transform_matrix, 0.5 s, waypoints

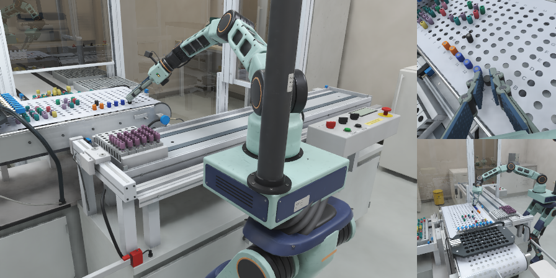R 797 -9 95, 44 62 -65, 82 -57 2, 14. Base. Camera -480 624 472, 72 -59 -37, -63 -78 2
matrix: 0.356 0.822 0.445 0.797 0.543 -0.569 0.618 -0.009 0.761 0.022 -0.648 0.095; gripper: 0.014
base: 0.000 0.000 0.000

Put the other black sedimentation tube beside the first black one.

matrix: 0.356 0.822 0.444 0.797 0.543 -0.569 0.617 -0.009 0.760 0.021 -0.649 0.094; gripper: 0.026
